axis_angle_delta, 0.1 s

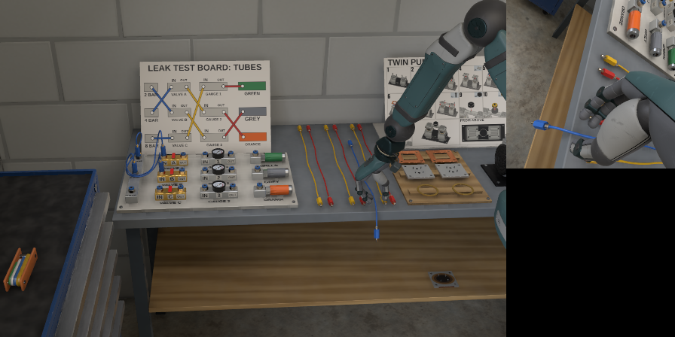R 338 -346 857, -37 2 -93, 83 -44 -34, 26, tips 15 26 124, 24 68 126, 6 67 125. Base. Camera 761 1040 1797, -5 -85 -52, -100 6 0

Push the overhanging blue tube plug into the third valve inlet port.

position: 0.7 1.0 -0.3; rotation: -0.64 -0.30 0.71 9.2; gripper: 2.6; thumb: 0.0 0.0 0.0; index: 0.0 0.0 0.0; middle: 0.0 0.1 0.0
base: 0.0 0.0 0.0
